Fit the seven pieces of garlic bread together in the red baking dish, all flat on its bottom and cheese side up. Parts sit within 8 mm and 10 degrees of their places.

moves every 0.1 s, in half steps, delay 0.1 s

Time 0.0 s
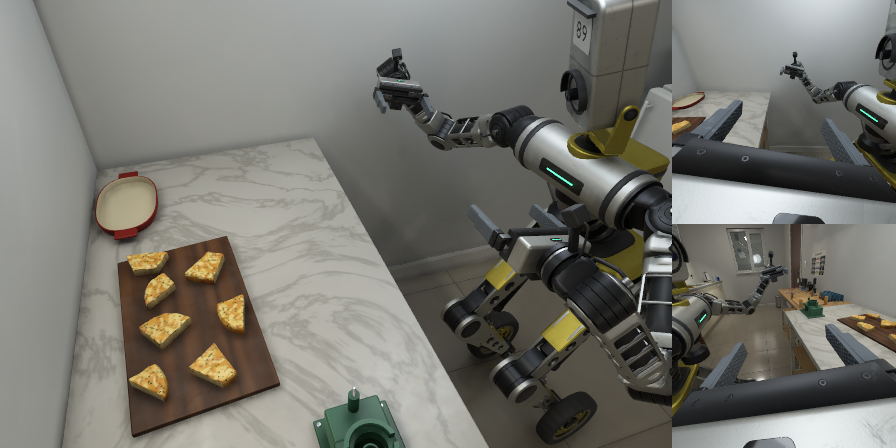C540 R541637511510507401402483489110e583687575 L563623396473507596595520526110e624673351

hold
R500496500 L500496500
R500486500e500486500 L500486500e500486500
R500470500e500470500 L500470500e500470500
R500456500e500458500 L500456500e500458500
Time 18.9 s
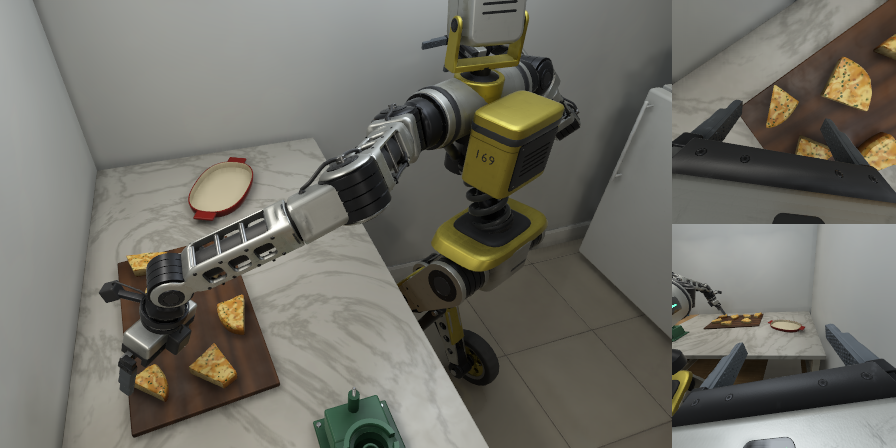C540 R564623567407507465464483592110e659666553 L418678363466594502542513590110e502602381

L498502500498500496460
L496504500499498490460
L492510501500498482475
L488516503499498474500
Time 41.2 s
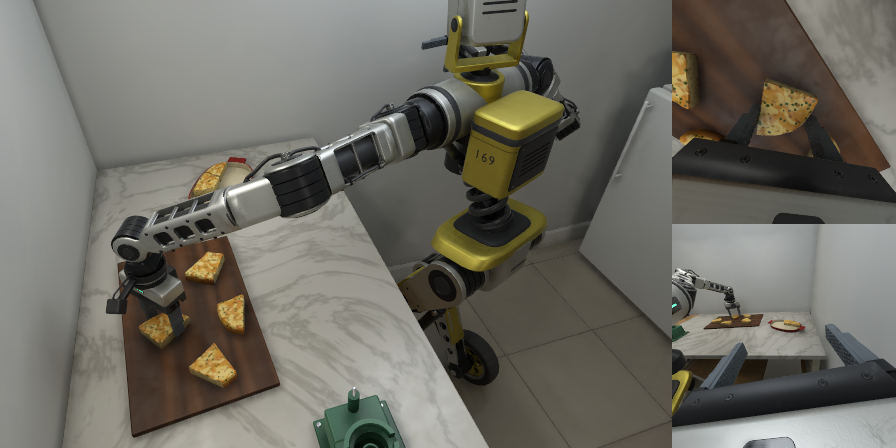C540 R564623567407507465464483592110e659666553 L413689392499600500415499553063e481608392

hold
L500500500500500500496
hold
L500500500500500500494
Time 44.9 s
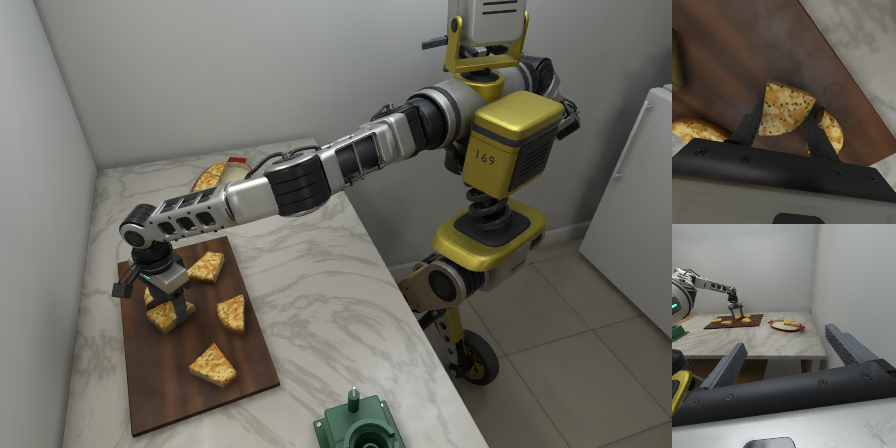C540 R564623567407507465464483592110e659666553 L414689400500600500419500559057e481608392

L500486500
L499472506500500500490
L503456525498506500490
L506452549498510500500
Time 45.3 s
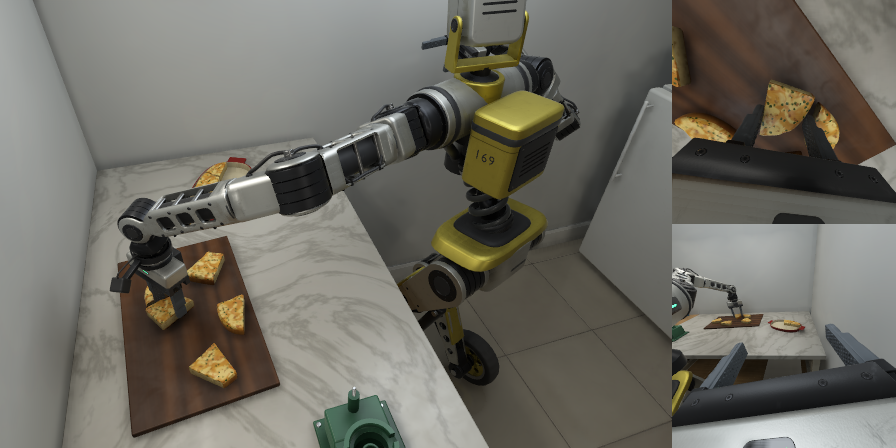C540 R564623567407507465464483592110e659666553 L414685401500600500420500560053e481607392

L505468543500508500504
L502490518
hold
L500500500
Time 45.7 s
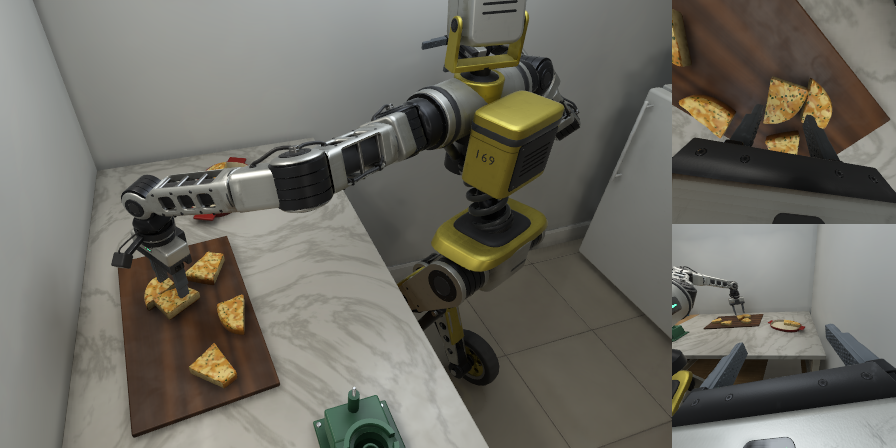C540 R564623567407507465464482592110e659666553 L415680408500600500423500563057e482605391

hold
hold
hold
L515506510500496500505
L530514522500492500500
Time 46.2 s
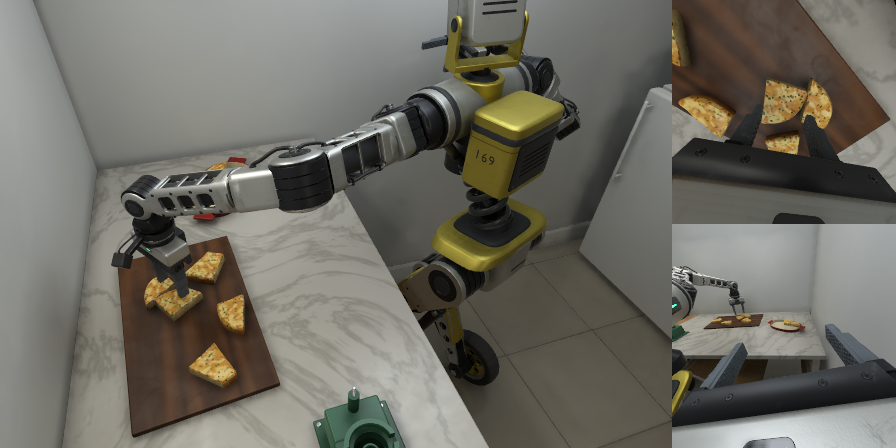C540 R564623567407507465464483592110e659666553 L415680408500600500423500563057e482605391

L537518525
L532520522
L518522514
L507526507
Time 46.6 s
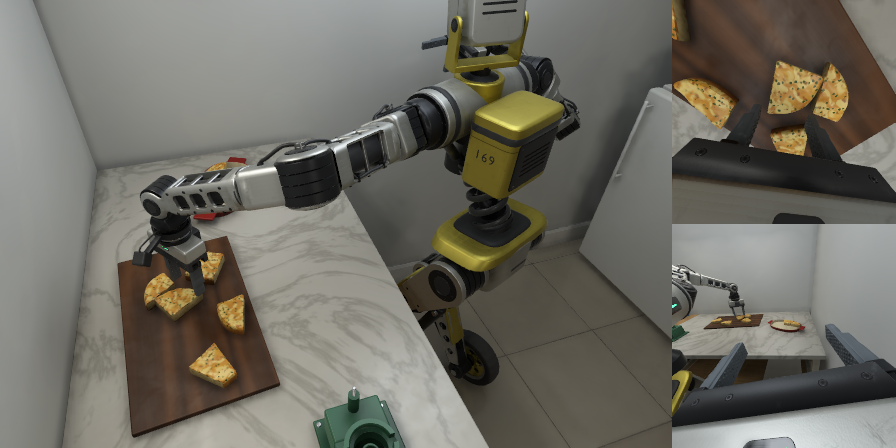C540 R564623567407507465464483592110e659666553 L422683413500600500420500561062e485603390

L500528502
L500528498
L501518492
L502508482
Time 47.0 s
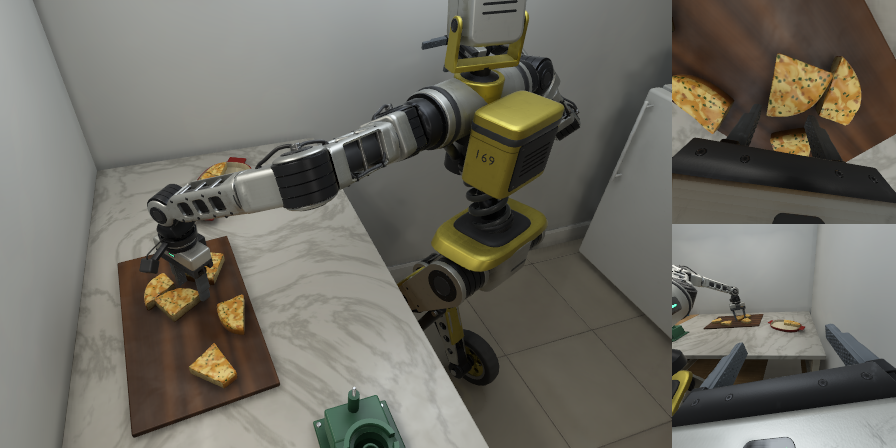C540 R564623567407507465464483592110e659666553 L422689413500600500420500561062e484604391

L503502474
L504500466
L504500466
L504498470
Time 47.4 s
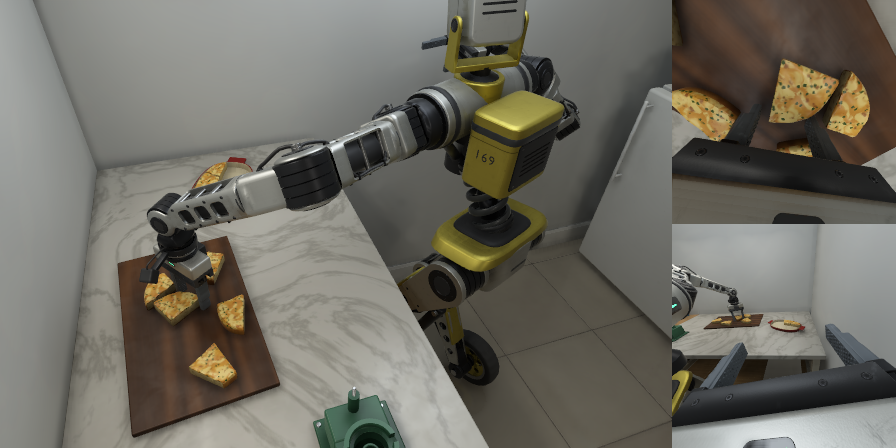C540 R564623567407507465464483592110e659666553 L423690408500600500420500561062e485603390

L500490484
L496480498
L492470503e504502496
L488464501
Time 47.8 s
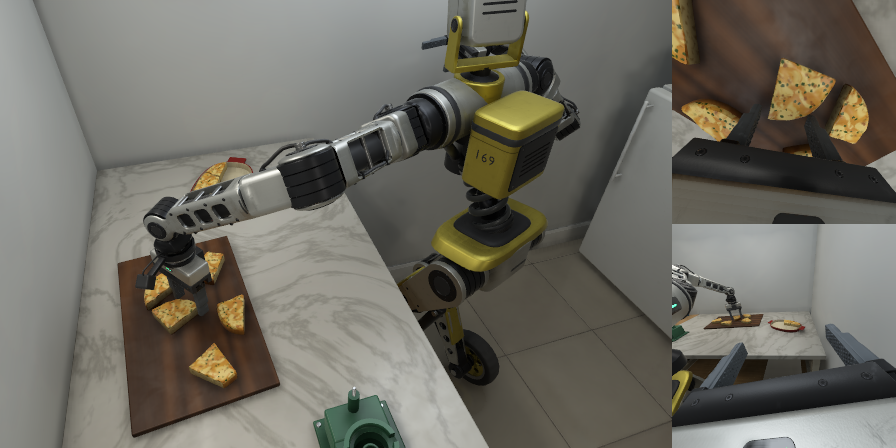C540 R564623567407507465464483592110e659666553 L423688405500600500420500561062e487602389

L484466498
L488476499
L492488501
hold
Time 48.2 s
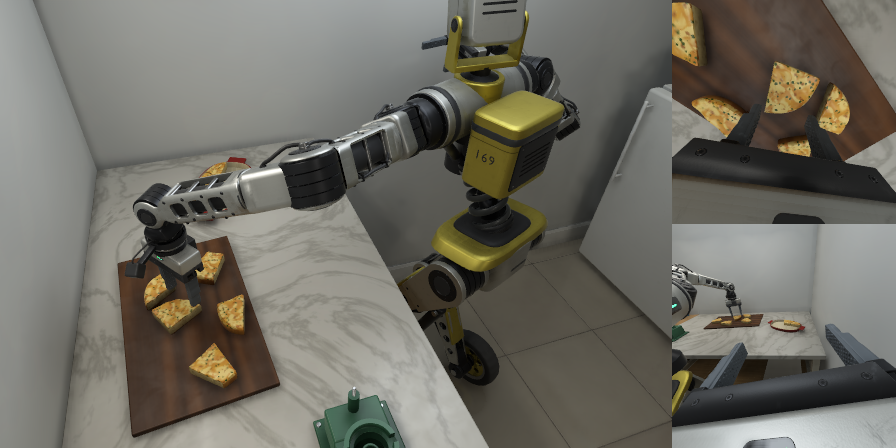C540 R564623567407507465464483592110e659666553 L420681404500600500420500561062e487602389

L500500500
hold
L500502498500500500512
L493508491
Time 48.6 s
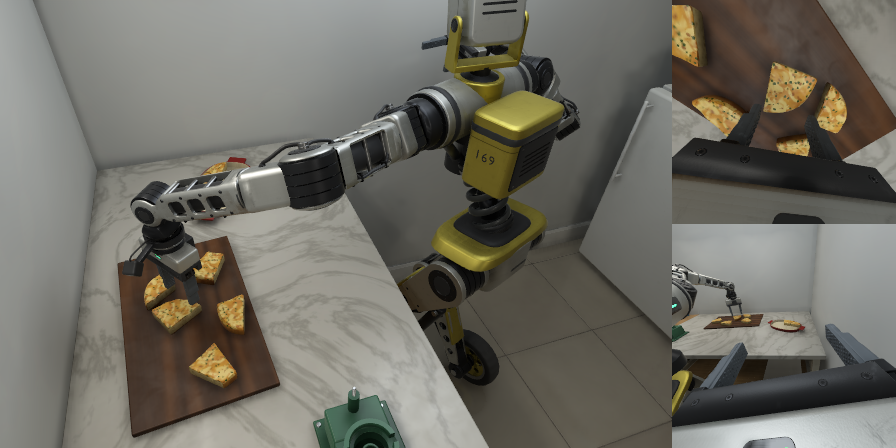C540 R564623567407507465464483592110e659666553 L420681405500600500420500561064e486602389

L486516486500502500500
L486528484
L487538486500502500492
L493538491500502500500
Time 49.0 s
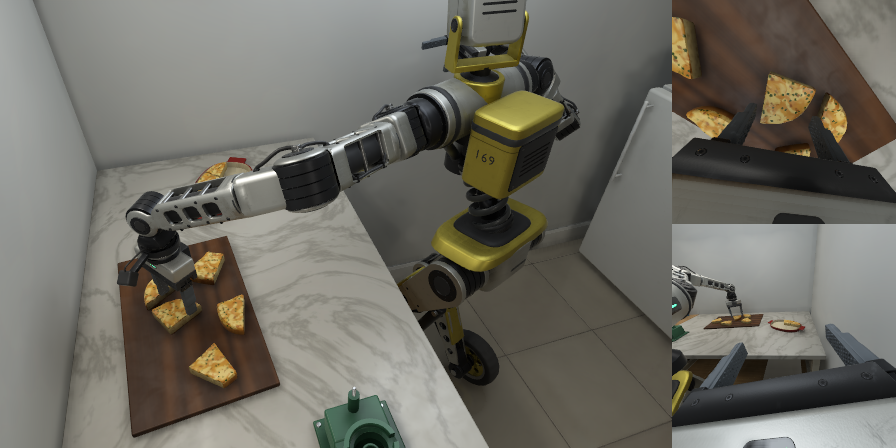C540 R564623567407507465464483592110e659666553 L418685402500600500421500561074e484604390

L498530498
L500516500
L500504500
hold
